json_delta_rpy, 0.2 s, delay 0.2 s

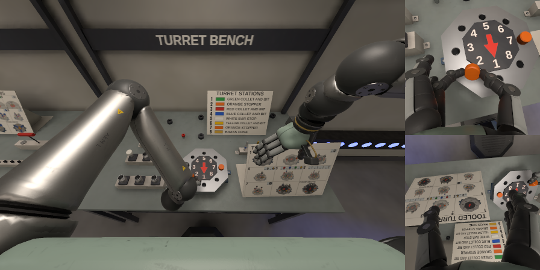R 372 -266 354, 0 0 -100, 0 100 0, 126, tips 0 -75 145, 23 74 147, 0 74 147, -23 74 147. L 400 57 107, 62 -16 -77, -27 -96 -2, 24, tips 0 21 144, 23 -78 145, 0 -21 146, -23 -78 145. Base. Head 0 50. Camera 131 -3 754, 64 0 -77, 0 -100 0

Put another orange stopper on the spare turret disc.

{"right": {"position": {"x": 0.2, "y": 0.5, "z": 0.1}}, "left": {"position": {"x": 0.9, "y": -1.0, "z": -2.1}, "rotation": {"roll": 2.4, "pitch": 7.3, "yaw": -0.2}, "grip": 0.07}}
